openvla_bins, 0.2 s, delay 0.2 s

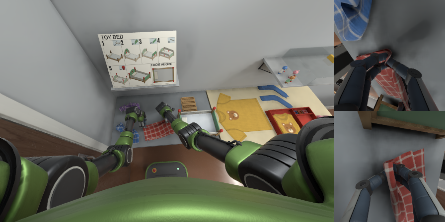R 11 81 1063, 26 66 70, 18 68 -71, 0, tips 0 -3 144, 12 6 148, -12 11 144. L -191 128 1039, 16 75 64, 21 -66 72, 0, tips 0 2 145, 12 -11 145, -12 -8 148. Base. Camera 1004, 0 -47 -88

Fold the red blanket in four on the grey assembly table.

128 128 129 135 125 127 0 128 128 128 128 128 128 128 128 128 128 128 128 128 128 128 0 128 128 128 128 128 128 128 128 128 128 128 128
